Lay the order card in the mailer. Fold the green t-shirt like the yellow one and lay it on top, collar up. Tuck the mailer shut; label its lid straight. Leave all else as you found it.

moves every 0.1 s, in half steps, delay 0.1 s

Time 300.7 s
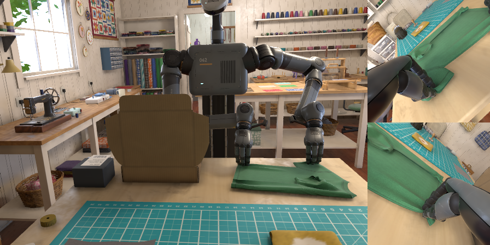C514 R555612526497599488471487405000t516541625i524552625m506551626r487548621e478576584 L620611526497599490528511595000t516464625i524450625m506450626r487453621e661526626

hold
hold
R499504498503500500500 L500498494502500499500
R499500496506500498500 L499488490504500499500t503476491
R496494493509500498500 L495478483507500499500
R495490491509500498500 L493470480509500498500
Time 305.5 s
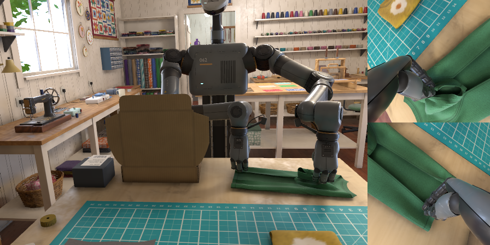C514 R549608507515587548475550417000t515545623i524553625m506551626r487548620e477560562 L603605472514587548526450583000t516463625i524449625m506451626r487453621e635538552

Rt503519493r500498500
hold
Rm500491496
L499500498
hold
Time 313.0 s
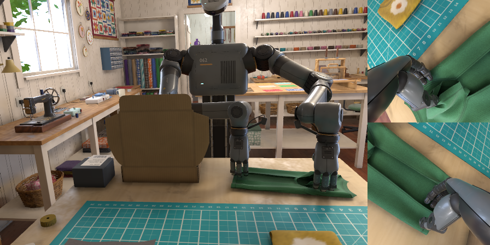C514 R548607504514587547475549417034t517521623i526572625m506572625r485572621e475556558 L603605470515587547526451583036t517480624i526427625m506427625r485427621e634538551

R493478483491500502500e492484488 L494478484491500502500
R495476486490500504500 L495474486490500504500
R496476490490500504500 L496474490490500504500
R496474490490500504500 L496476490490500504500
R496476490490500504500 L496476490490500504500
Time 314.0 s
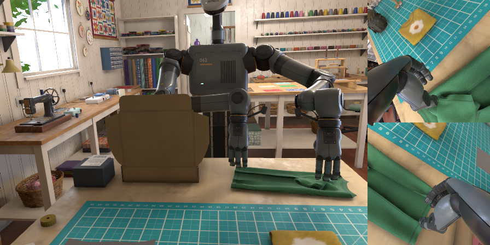C514 R546596496510594532473533410034t517521623i526572625m506572625r485572621e472550555 L600593463510594532527467590036t517480624i526427625m506427625r485427621e637535552

R499494498
hold
hold
hold
R498500501 L498500501
R497500505 L495500504 B502500502
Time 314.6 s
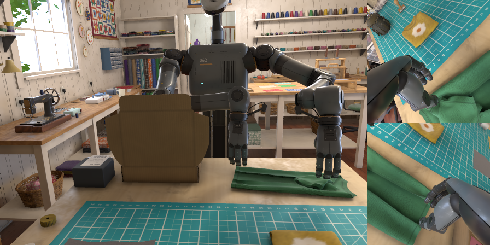C514 R545594496509595530473532409034t517521623i526572625m506572625r485572621e471550554 L600592462509595530527469591036t517480624i526427625m506427625r485427621e638535552

R496500511 L494500508 B505500505
R496500514500502500500 L494500511500502500500 B508500509
R495500518 L492500515 B510500512
R492502521500502500500 L489500518500502500500 B512500513
R487502525500504500500 L482500519500504500500 B513500514
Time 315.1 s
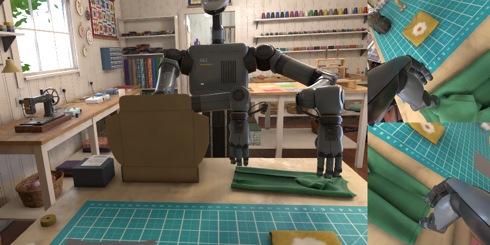C514 R547594496509595530474531409034t517521623i526572625m506572625r485572621e471551551 L602592463509595530526469591036t517480624i526427625m506427625r485427621e640535553

R480500528 L475500520500506500500 B514500515
R477498528501504502500 L470500518500506500500 B515500516
R476498527501506502500 L469500516500506500500 B515500516
R477500528500506500500e474506512 L469502516501506502500 B515500516
R476502527500506500500 L469500516501506502500 B515500516
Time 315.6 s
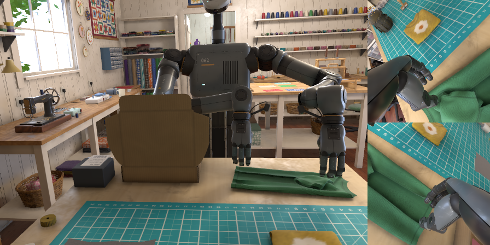C514 R548594496508595530475531408034t517521623i526572625m506572625r485572621e469554543 L604592464509595529525469592036t517480624i526427625m506427625r485427621e645536553

R476500524500506500500 L469500514500506500500 B514500514
R476500521500506500500 L470500511 B512500512
R477500520501506502500 L470500508500504500500 B509500510
R479500516501504502500 L474498507500506500500 B507500508
R485498510500504500500 L480498504 B505500506
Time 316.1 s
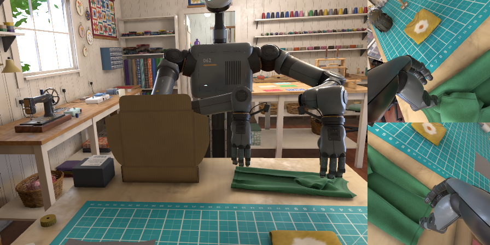C514 R547595495508595530474531408034t517521623i526572625m506572625r485572621e466556537 L603592463509595530525469592036t517480624i526427625m506427625r485427621e647537551

R488498505 L484498500500502500500
R489500502500502500500 L486500496500502500500
R490500501500502500500 L488498495500504500500
R493500501 L492498497
hold
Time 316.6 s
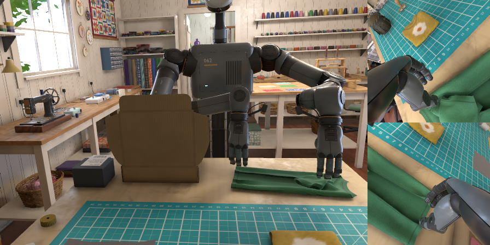C514 R546594496509595530473531409034t517521623i526572625m506572625r485572621e464557536 L601592462509595530527469591036t517480624i526427625m506427625r485427621e646538549

L499500498
hold
L501500502
R500498500
hold
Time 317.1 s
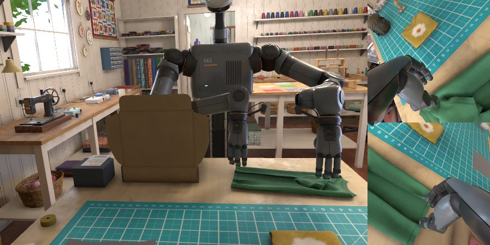C514 R545595496509595530473531409034t517521623i526572625m506572625r485572621e463557536 L600592462509595530527469591036t517480624i526427625m506427625r485427621e645538549

R500500500t500499500i500501500m500501500r500501500 Lt500501500i500499500m500499500r500499500
R501500504497494500500t500497500i500503500m500503500r500503500 L496500501500506500500t500502500i500498500m500498500r500498500
R504500507497488500500 L490498504498514501500
R504498510494480500500 L481494506497522503500
R505498514492474499500r500501500 L477494510497528503500
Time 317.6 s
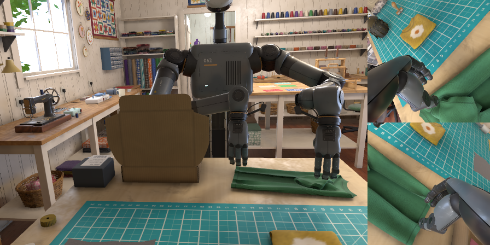C514 R545594496508595529477530407038t517519623i526574625m506574625r485574621e463557536 L599592462511595529532470590039t517481624i526425625m506425625r485426621e645538549

R506496516490470498500 L474494510497534503500
R506496516492470499500 L473494508497534503500
R509498516492470499500 L473494508497534503500
R509498516490468498500 L474494510498534504500
R506498516490468498500 L475494508498534504500
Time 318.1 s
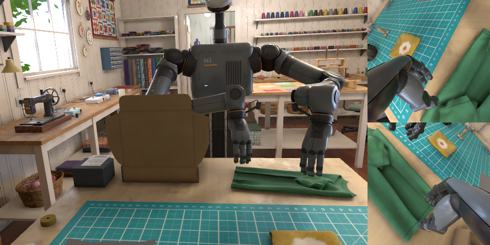C514 R547594500501597522503522403039t517519623i526575625m506575625r485575621e458555537 L592590464516596522558473577040t517481624i526425625m506425625r485425621e645538548

R507496517493470498500 L474494510497534503500
R506498516493470498500 L474494510497534503500
R508498515490470498500e480484499 L473494508497534503500
R506498516490470498500 L471496509497534503500
R505498514492468497500 L467498513498534504500
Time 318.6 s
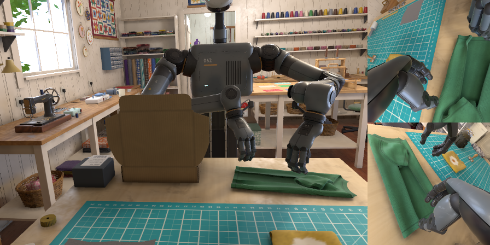C514 R549593504497599514531514406039t517519623i526575625m506575625r485575621e453552537 L585589466519597513580477555040t517481624i526425625m506425625r485425621e644537546

R502502514492468497500 L462500517500534503500
R499504514492468497500 L456502520498534501500
R498506513492468494500 L449504521498532501500
R496508511493468492500 L443508523500532503500
R494508511493468492500 L440512529500532503500
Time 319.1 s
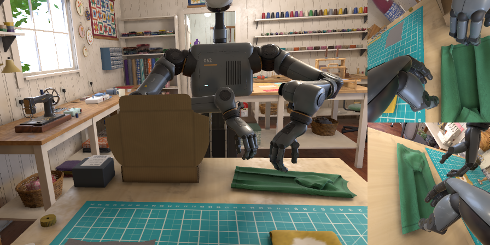C514 R549594507497600505558505419039t517519623i526575625m506575625r485575621e446549539 L574589470520598506594479528040t517481624i526425625m506425625r485425621e640538543

R492510509493468492500 L438512530500530503500
R494510508493468492500 L440512529501530502500
R494510508495468491500 L439512527501530502500
R494514508495468491500 L439516527500530503500
R492516507493468492500 L440520526498528501500
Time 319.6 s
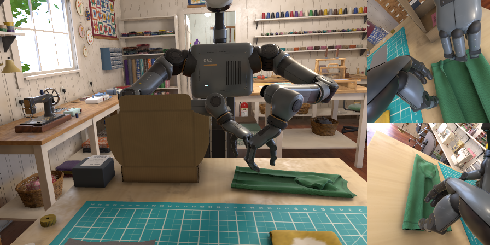C514 R548596510504600499580496440040t517519623i526575625m506575625r485575621e438545543 L558592477519598500598481499040t517481624i526425625m506425625r485425621e632541539

R492520507493470492500 L443526523498526501500
R494526505496474493500 L448534522501524502500
R495530504498478494500 L454542517501518502500
R496530501498482494500 L461544513500514500500
R496528501499486496500 L473540508500510500500
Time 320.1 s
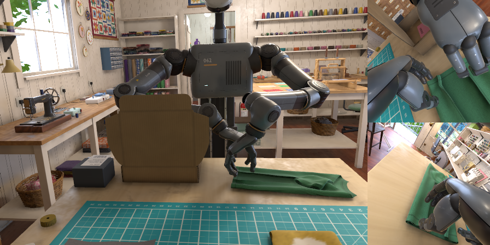C514 R546603511511599496593488464040t517519623i526575625m506575625r485575621e434541544 L543600483517598496596483477040t517481624i526425625m506425625r485425621e623545535

R496520501500490497500 L480528504498506501500
R498512501499494498500 L490516504
L497506503
hold
hold
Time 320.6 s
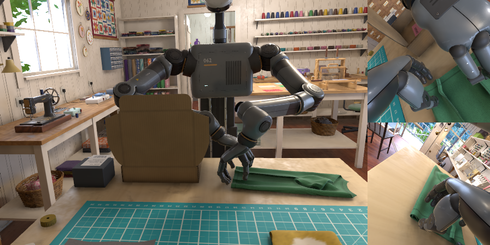C514 R546607511514599496595486472040t517519623i526575625m506575625r485575621e434540544 L538607484517599495594483472040t517481624i526425625m506425625r485425621e618548534

L500502500
R502506499 L500506500
R502512499 L500512503
R500516500 L503514503
R500514500 L503514503
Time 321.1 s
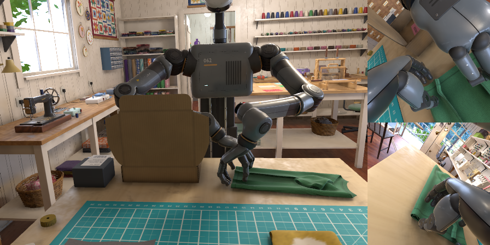C514 R546609511514599496595486472040t517519623i526575625m506575625r485575621e434541544 L538609484516599495594483472040t517481624i526425625m506425625r485425621e618548535

R501510502 L501512502
R500508500 L500508500
R500508500 L502506499
R502506499 L502508499
R502508499
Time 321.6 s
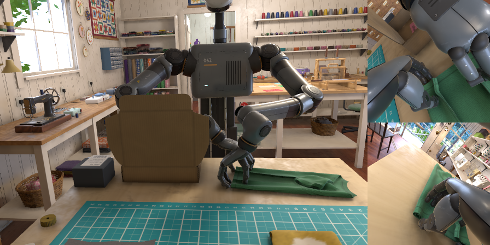C514 R546611511514599496595486472040t517518623i526575625m506575625r485575621e435542545 L538611485516599495594483472040t517481624i526425624m506425625r485425621e618549535

L504508499
R500506500
Li500498501
hold
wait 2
R502506499t500504501i500496500m500495500r500496500 Lt500496500i500503500m500504500r500503500
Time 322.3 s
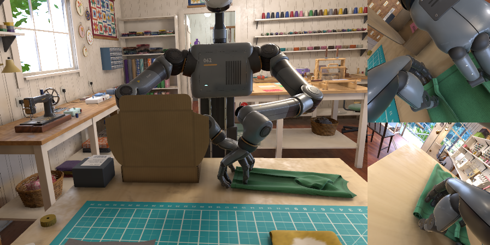C514 R546611511513599496595486472040t516518623i526575625m506575625r485575621e435542544 L538611485515599495595484472039t517482624i526426625m506425625r485425621e618549535

R506506498i499495500m500494500r500495500 L507506496t500495500i500505500m500505500r500505500
R507508496t500505500i499495500m500494500 L512506495t500495500m500505500
R509508495t501507500i499494500m500494500r500496500 L514506495t500496500i500505500m500505500r500504500
R509506495i499494500m500494500r500496500 L512506495t500496500i500505500m500505500r500504500
R510506496t501507500i499494500m500494500r500496500 L510506496t500496500i500505500m500506500r500504500
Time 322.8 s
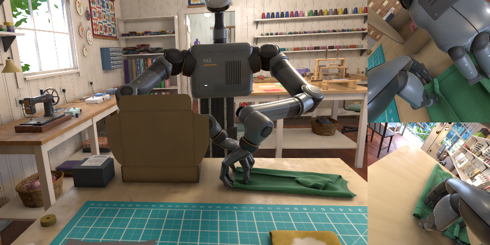C514 R547611511513599496595486472030t516520624i525568625m506567625r485569621e436543544 L540611484516599495595483472028t517476624i526431625m506431625r485431621e618549535

R509504498t500507500i499494500m500494500r500496500 L510506496t500496500i500505500m500506500r500504500
R506504498t500507500i499494500m500494500r500496500 L510506496t500496500i500505500m500506500r500504500
R507504496t500507499i499494499m500494499r500496500 L510506496t500496500i500505500m500506500r500504500
R507506496t500507499i499493499m500494499r500496500 L511506498t500495500i500505500m500506500r500504500
R507506496t500507500i499494500m500494500r500496500 L511506498t500495500i500505500m500506500r500504500
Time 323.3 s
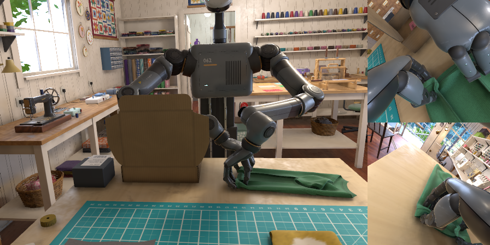C514 R549611510513599496595486472013t516529624i525559625m506558625r486563621e437544543 L541612484516599495595483472014t517470624i525438625m506440625r486437621e619549536

R506504498t500505500m500495500r500496500 L510506496t500495500i500505500m500506499r500504500
R506504498t500506500i499494500m500494500r500495500 Lt500495500i500505500m500506499r500504500
Rt501508499i499493499m500493499r500495500 L506506498t500494500i500505500m500506500r500504500
R502506499t501509499i499493498m500493499r500495500 Lt500494500i499505500m500505500r500504500
Rt501510497i499494498m500496498r501492500 Lt500493499i499506499m500506499r500505500
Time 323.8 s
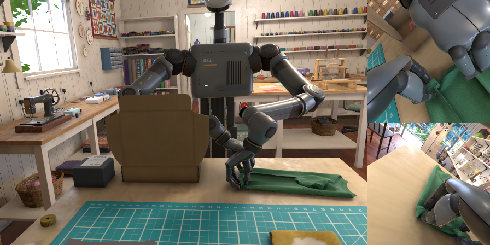C514 R550611510514599496595486472004t516532625i524552626m506552626r487556621e438544542 L542612483516599495595483472003t517466625i524445625m506447626r487443621e620549536

Rt502518494i499490496m500494496r501492500 Lt500497499i499507499r500505500
Rt503525491i499486494m500492495 L504508499t500493498i500503499m500504498r501507500
Lt501485495i499507497m500505497
R502508499i499487495 Lt502478493i499510496m500507497
L504506499t502474491i499510495m500508496
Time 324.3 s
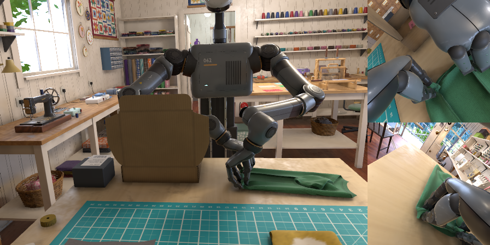C514 R551611510514599495595486472002t515533624i524551625m506552626r487548621e438544543 L543612483516599495594483472000t517465625i524450625m506449626r487451621e620549536

Lr500501500
R499508498 Lm500509496
hold
hold
Li499510496
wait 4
R503498497 L507498496
R507488496 L513486494
R516474494501502502500 L517474493501500502500
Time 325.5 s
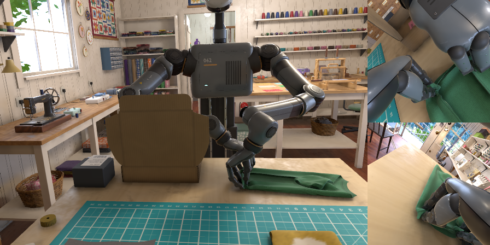C514 R551611510514599496595486472002t515533624i524550625m506552625r487548621e438544542 L543611483516599495594483472000t516464625i524451624m506449626r487453621e620549536

R519464494 L519464491503500503500
R522460494 L520460493
R523460493500502500500 L522458494501498502500
R523462493 L525462492501498504500t503476491
R527464492 L528466489
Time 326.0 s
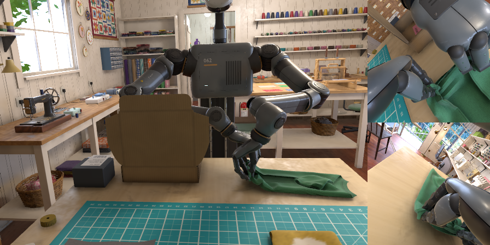C514 R556602508513599496595487470002t515533624i524550625m506552625r487548621e441542538 L548602481515599496595485472000t516463624i524450625m506450626r487453621e625546536

R529468491500502500500 L529468491501500502500
R530468489 L530466489501498502500
R532470491 L532468491503498503500
R532472491 L532472491
R536474490500502500500 L536476490500500503500
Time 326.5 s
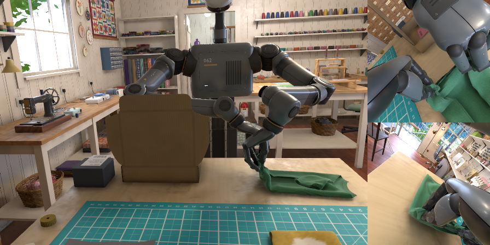C514 R564593506513599496594487469002t515533624i524550625m506552625r487548621e447540533 L556593479512599497596488473000t515463624i524451624m506449626r487453621e630542537

R536476487 L536476487500500503500
R536478490 L535478488
R532482491500502500500 L532482491501500502500
R523486493 L526486493501498502500
R516488497 L517490495501498502500
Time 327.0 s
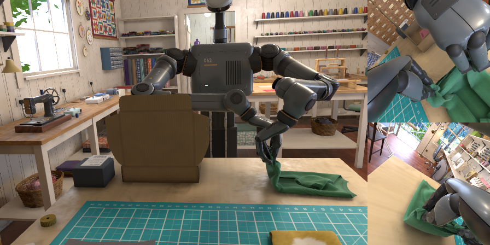C514 R573587503513599496594487467002t515533624i524550625m506552625r487548621e455540528 L565587476510599498596490473000t515462624i524451624m506449626r487453621e634539538

R509494498 L506494498
L502498499
hold
hold
hold
R510496499 L509498498
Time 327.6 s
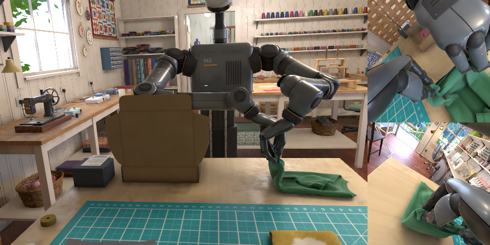C514 R575586502513599496593487467002t515533624i524550625m506552625r487548621e458539527 L568586475509600498596491474000t515462624i524451624m506449626r487453621e635538539

R520494496 L520494496
R530490492 L532490491500500503500
R536488490499502498500 L539490490
R542488490e536494484 L540490489501500504500
R542490490 L540490489
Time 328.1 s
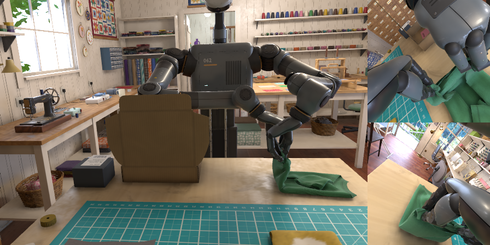C514 R581584501513599496593486467002t515533624i524550625m506552625r487548621e463539524 L574584474508600498596492474000t515462624i524451624m506449626r487453621e637537540

R540492489500502500500 L542492487500498503500
R542494487 L542496487500498503500
R542500487 L542500487e508490503
R540504489 L542504487501500502500e507488502
R540506489499502498500 L542506487501498502500
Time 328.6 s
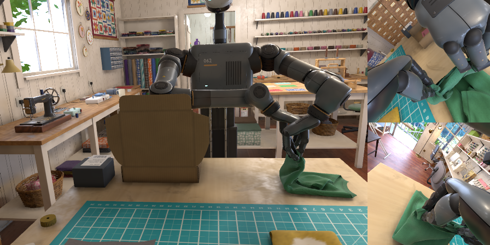C514 R593583497513599496593486466002t515533624i524550625m506552625r487548621e475538521 L585583470505600498597495475000t515462624i524451624m506449626r487453621e640535542

R540506489 L540508489501498502500
R540508489500502500500 L539510487500500503500
R540512489 L539512487500500503500
R539516490500502500500 L540516489501498502500
R538518488 L538518488501498502500
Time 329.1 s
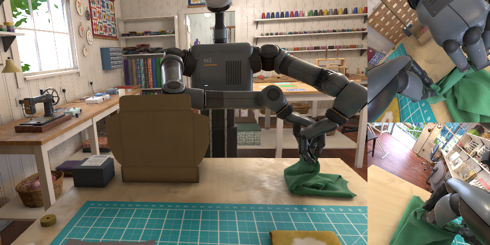C514 R604585494513599496592486464002t515533624i524550625m506552625r487548621e486538521 L596585467502600499597497476000t515462624i524451624m506449626r487453621e641535542

R536520490499502498500 L536520490500500503500
R533522489 L535522488500500503500
R533524489497502500500 L533524489
R533526489 L532526491501498502500
R530528492500502500500 L532528491500498503500
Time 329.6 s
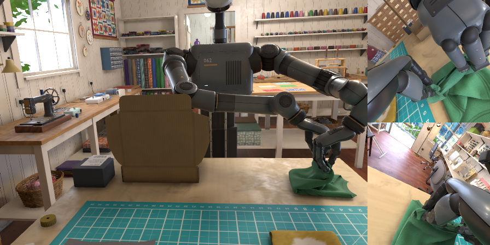C514 R613591491513599495592486463002t515533624i524550625m506552625r487548621e497540523 L606591464500600500597500476000t515462624i524451624m506449626r487453621e640535541

R530530492 L529530491500500503500
R529532493500502500500 L526532490500500503500
R524534495499502498500e535496509 L525534492501498502500
R519534494499504498500e531488505 L522534494501498502500
R516532494e531486505 L519530494500500503500
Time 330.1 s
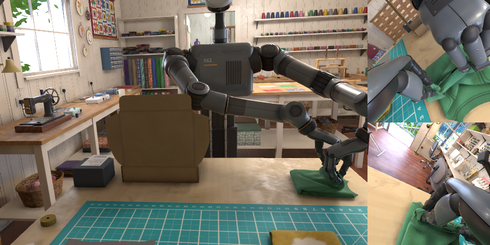C514 R621599489513599495591486462002t515533624i524550625m506552625r487548621e508540527 L614599462497600501597503478000t515462624i524451624m506449626r487453621e635537538

R516524497e528490508 L513524497
R510516496e521492506 L510518499500500500500
R504508499
L502502499
hold
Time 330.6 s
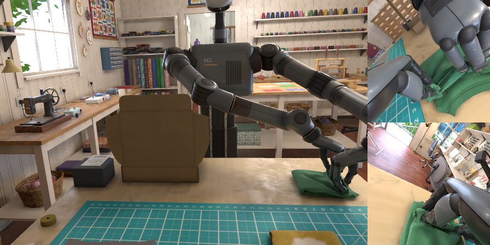C514 R625605488513599494591486461002t515533624i524550625m506552625r487548621e514538528 L617605461495600501597505478000t515462624i524451624m506449626r487453621e631537535

hold
hold
Rt504524492m500492496 Lt504477492
Rt503516495i500496498m500498498r500505501 Lt503487495i500500499m500501497r499492501
Rt503502498i501511501m500509499r499510500 Lt502507499i501484501m500488500r499484501
Rt502492499i502519500m500518500r498520500 Lt502520500i502474501m500479499r498475500
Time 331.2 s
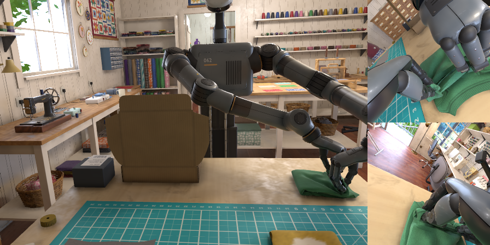C514 R625605488513599494591486461002t515533624i524550625m506554625r487550621e514538528 L617605461496600501597505478000t515462624i524451625m506447626r487449621e631537535

Rt502489500i502518500m500516499r499516500 Lt502524500i502475500m500476499r498481500
Rt501488500i501514498r499509500 Lt500517500i502482499m500484499r499490499
Rt500495500i501505499m500503499r500505500 Li501493499r499492500
Rt500499500i500501500 Lt500501500
Rm500499500r500503500
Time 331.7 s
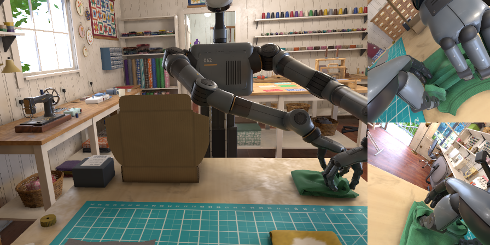C514 R625605488513599494591486461031t517523623i526571624m506571624r486568621e514538528 L617605461496600501597505478045t517484624i526422625m506423625r485425621e631537535

hold
hold
hold
L500498500
R503496500 L503494500
R507492499e507486496 L506490498
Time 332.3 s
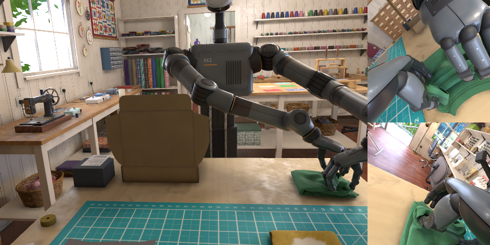C514 R625605488513599494591486461030t517523623i526570625m506570624r485570621e514538528 L617605461496600501597505478045t517484624i526422625m506422625r485422621e631537535

R510486499e510478494 L510484496
R510480496e510476494 L511480498
R507478496e505476493 L509480498
R504478499e502478493 L507480499501500502500
R504476499499500498500e501480492 L504476499
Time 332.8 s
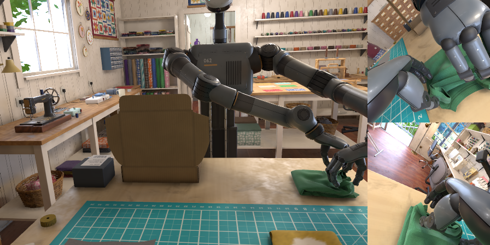C514 R627601487513599494591486461030t517523624i526570625m506570624r485570621e516533527 L619601460496600501597504478045t517484624i526422625m506422625r485422621e632535535

R504476499e501478492 L503476497
R504478499500502497500e501480492 L504476499
R504476499e499478493 L506476500
R504478499499500498500e499478493 L504478499
R503480500e502478493 L502482499500498500500
